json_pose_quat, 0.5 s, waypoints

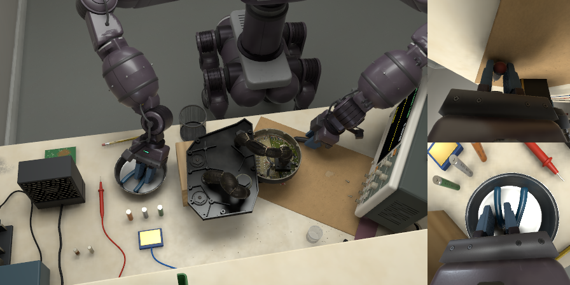R 703 -519 35, 51 -32 -80, -54 -84 0, 22. L 652 -6 23, -13 -35 -93, 93 -37 1, 22. Camera 1289 -452 1138, -51 11 -85, 17 99 3
{"right": {"position": [0.703, -0.519, 0.035], "rotation": [0.088, 0.909, -0.270, 0.305], "gripper": 0.022}, "left": {"position": [0.652, -0.006, 0.023], "rotation": [0.112, 0.814, 0.549, -0.155], "gripper": 0.022}}

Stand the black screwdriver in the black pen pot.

{"right": {"position": [0.678, -0.531, 0.093], "rotation": [0.054, 0.906, -0.347, 0.236]}, "left": {"position": [0.662, -0.018, 0.101], "rotation": [0.138, 0.858, 0.481, -0.116], "gripper": 0.000}}
